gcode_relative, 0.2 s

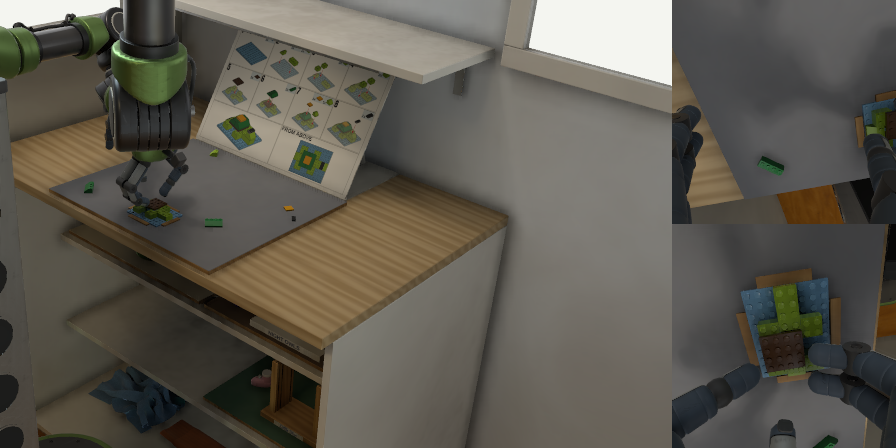R 342 85 31, -3 7 -100, -100 5 3, 34, tips 0 -26 129, 12 26 131, -12 25 131. L 374 191 71, 3 4 -100, -34 -94 -4, 126, tips 0 75 146, 12 -74 147, -12 -74 147. Base. Camera -642 -1063 779, 71 53 -46, 62 -78 8

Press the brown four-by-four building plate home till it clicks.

T2 G91 G1 X-0.3 Y-8.2 Z-9.8 A-0.4 B0.3 C0.4 S126.1
